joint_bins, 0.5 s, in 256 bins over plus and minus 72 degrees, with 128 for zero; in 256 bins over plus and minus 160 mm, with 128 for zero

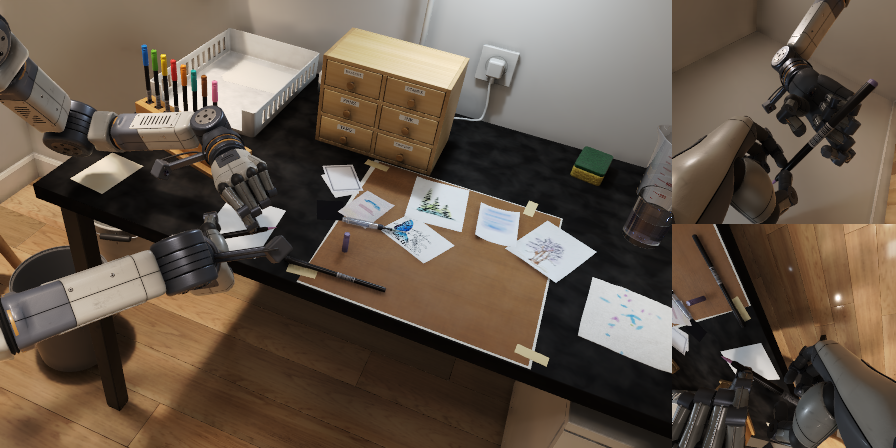R joints 68 0 -74 59 -76 68 -77, 410 213 121, -50 86 -12, 19 -2 -98, 12, tips 17 27 106, 17 66 107, 6 43 75, -10 40 66, -21 39 59. L joints -6 33 19 105 109 -52 -90, 464 235 128, 73 -36 -58, -27 64 -72, 0, tips 18 -35 106, 19 -54 107, 6 -45 63, -10 -42 56, -22 -41 51. Torso joints 481. Camera 757 -354 712, -22 73 -64, 92 37 11

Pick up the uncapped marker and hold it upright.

128 128 128 128 128 128 128 14 129 133 127 128 123 128 128 128 128 128 128 128 128 128 128 128 128 128 128 128 128 128 0 128 128 128 128 128 128 128 128 128 128 128 128 128 128 128 128
